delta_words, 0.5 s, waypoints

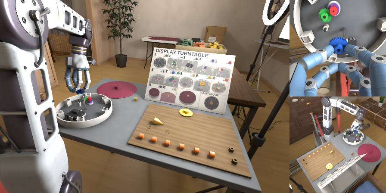R -289 287 576, -12 96 -25, 88 -1 -47, 18, tips 18 -14 147, 18 20 147, -18 6 145, -18 -6 145. Base. Camera 1168, 2 48 88, 100 -5 0

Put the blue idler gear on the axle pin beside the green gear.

R left 25 down 46 away 19 tipnear 1 cw 1 tipleft 1 close 15t500505498i500493497m500496498r500505498 B500500500
